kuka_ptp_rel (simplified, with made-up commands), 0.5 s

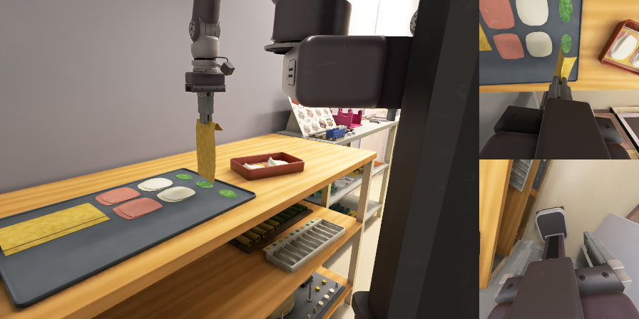R joints -11 17 28 125 0 10 11, 322 -138 1098, 0 0 -100, 0 -100 0, 94. L joints 37 39 7 119 -1 15 1, 332 398 1077, -1 0 -100, 60 -80 -1, 4. Torso joints 921. Base. Camera -437 267 1195, 96 5 -29, 5 -100 2

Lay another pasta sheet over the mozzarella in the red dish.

R: PTP_REL {A1 -0.03, A2 -0.06, A3 0.02, A4 0.07, A5 -0.08, A6 -0.05, A7 0.10}
L: PTP_REL {A1 -15.30, A2 6.33, A3 -3.73, A4 -13.16, A5 -0.32, A6 10.82, A7 10.35}
L: GRIP(5.5)
